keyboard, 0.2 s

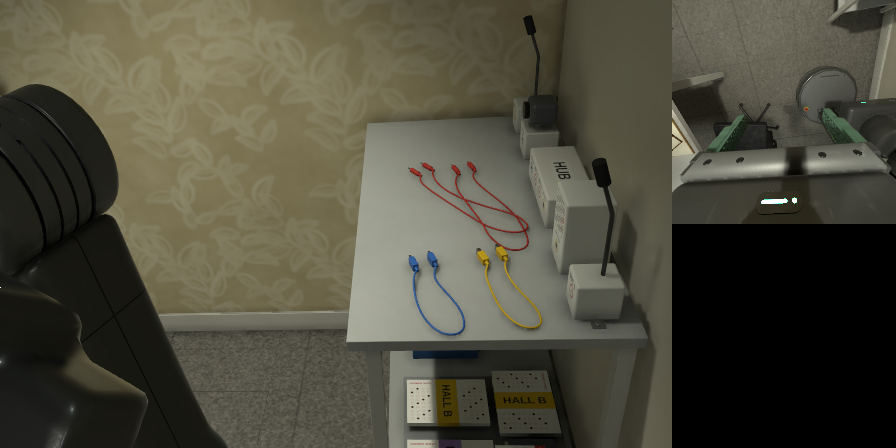R -496 528 627, 0 100 0, 99 0 -15, 110. Base. Camera 843, -5 55 83, 100 9 0

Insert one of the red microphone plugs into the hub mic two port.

-
